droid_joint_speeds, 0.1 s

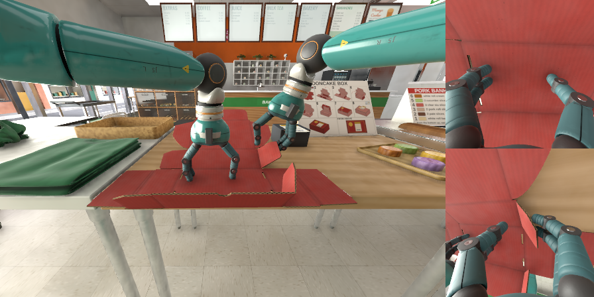R joints 82 45 -64 69 -91 70 -50, 616 -133 74, 18 29 -94, 1 -96 -29, 40, tips 0 -29 145, 12 27 147, -12 29 147. L joints 85 26 -70 69 -103 85 -32, 536 29 19, 3 1 -100, -1 -100 -1, 93, tips 0 55 146, 12 -54 147, -12 -55 147. Torso joints 476. Base. Head 0 22. Camera 199 -1 227, 93 0 -37, 0 -100 0

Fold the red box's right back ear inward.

[0.35, -0.65, -0.20, -0.57, -0.06, 0.38, 0.16, 0.69, 0.000, 0.000, 0.000, 0.000, 0.000, 0.000, 0.000, 0.000, 0.000, 0.00, 0.00, 0.00, 0.00, 0.00, 0.00, 0.00, 0.38, 0.000, 0.000, 0.000, 0.000, 0.000, 0.000, 0.000, 0.000, 0.000, 0.000, 0.000, 0.000, 0.00, 0.00, 0.00]
